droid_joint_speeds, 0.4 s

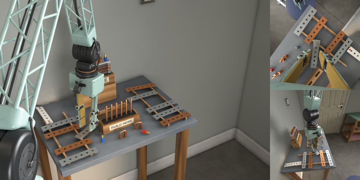R joints 38 52 114 11 18 12, 576 -402 852, -1 8 -100, 87 49 3, 40. Torso joints 245. Base. Camera -597 18 1795, 74 -41 -53, -49 -87 -1

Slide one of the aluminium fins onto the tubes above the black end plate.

[0.00, 0.03, 0.03, 0.14, -0.10, -0.13, 0.79, 0.000, 0.000, 0.000, 0.000]
